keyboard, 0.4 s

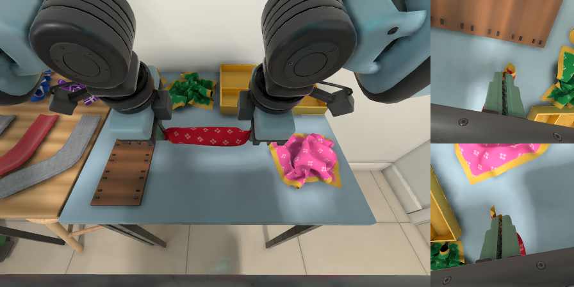R 79 281 225, -1 98 22, -1 22 -98, 3. L -112 279 226, 1 97 23, 0 -23 97, 3. Base. Head 0 54. Camera 371, 0 81 58, 100 0 0

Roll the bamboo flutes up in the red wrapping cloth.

R> a6 r3 s2 i2 x2 L> a6 r3 s4 i2 z2
